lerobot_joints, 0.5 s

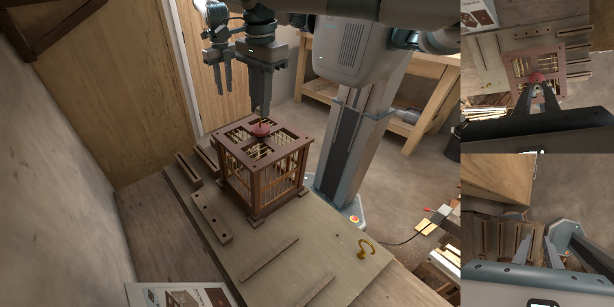R joints 108 51 -103 129 -81 83 -18, 469 -233 246, 0 0 -100, -100 -8 0, 32. L joints 109 31 -93 110 107 -91 -97, 535 109 333, 0 0 -100, 7 -100 0, 27. Torso joints 793. Base. Camera 826 526 623, -31 -69 -65, -87 48 -9
{"right_j1.pos": 107.6, "right_j2.pos": 50.8, "right_j3.pos": -103.5, "right_j4.pos": 129.1, "right_j5.pos": -81.5, "right_j6.pos": 83.1, "right_j7.pos": -17.7, "right_grip.pos": 25, "left_j1.pos": 108.6, "left_j2.pos": 31.4, "left_j3.pos": -93.0, "left_j4.pos": 110.4, "left_j5.pos": 107.0, "left_j6.pos": -90.7, "left_j7.pos": -97.3, "left_grip.pos": 21, "t1.pos": 793.3, "forward.pos": 0.0, "left.pos": 0.0, "turn_left.pos": 0.0}

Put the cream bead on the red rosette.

{"right_j1.pos": 107.6, "right_j2.pos": 50.7, "right_j3.pos": -103.5, "right_j4.pos": 129.1, "right_j5.pos": -81.5, "right_j6.pos": 83.1, "right_j7.pos": -17.8, "right_grip.pos": 25, "left_j1.pos": 107.6, "left_j2.pos": 31.4, "left_j3.pos": -93.3, "left_j4.pos": 111.0, "left_j5.pos": 105.9, "left_j6.pos": -90.0, "left_j7.pos": -96.9, "left_grip.pos": 0, "t1.pos": 793.3, "forward.pos": 0.2, "left.pos": 0.1, "turn_left.pos": 0.0}
